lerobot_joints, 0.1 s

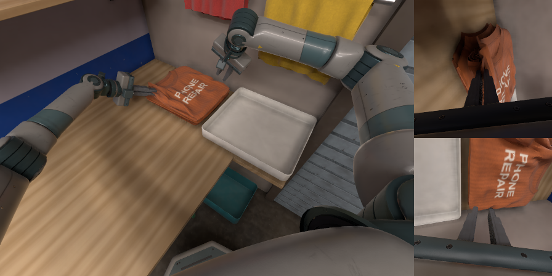R joints 79 50 -73 107 -122 84 -66, 718 -309 981, 51 -6 -86, 75 52 41, 24. L joints 67 15 -69 48 112 -44 -151, 857 -27 869, 32 -78 -53, 20 -49 85, 5. Torso joints 687. Base. Head -20 52. Camera 127 -27 1405, 57 -21 -79, -34 -94 0
{"right_j1.pos": 78.6, "right_j2.pos": 50.1, "right_j3.pos": -73.4, "right_j4.pos": 107.0, "right_j5.pos": -122.3, "right_j6.pos": 84.4, "right_j7.pos": -66.2, "right_grip.pos": 19, "left_j1.pos": 67.3, "left_j2.pos": 14.6, "left_j3.pos": -69.4, "left_j4.pos": 47.6, "left_j5.pos": 111.7, "left_j6.pos": -44.4, "left_j7.pos": -150.5, "left_grip.pos": 4, "t1.pos": 687.0, "forward.pos": 0.0, "left.pos": 0.0, "turn_left.pos": 0.0, "pan.pos": -20.0, "tilt.pos": 52.0}

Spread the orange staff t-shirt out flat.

{"right_j1.pos": 78.6, "right_j2.pos": 50.1, "right_j3.pos": -73.4, "right_j4.pos": 107.0, "right_j5.pos": -122.3, "right_j6.pos": 84.4, "right_j7.pos": -66.2, "right_grip.pos": 19, "left_j1.pos": 67.3, "left_j2.pos": 15.1, "left_j3.pos": -69.8, "left_j4.pos": 48.7, "left_j5.pos": 111.3, "left_j6.pos": -43.6, "left_j7.pos": -149.4, "left_grip.pos": 2, "t1.pos": 687.0, "forward.pos": 0.0, "left.pos": 0.0, "turn_left.pos": 0.0, "pan.pos": -20.0, "tilt.pos": 52.0}
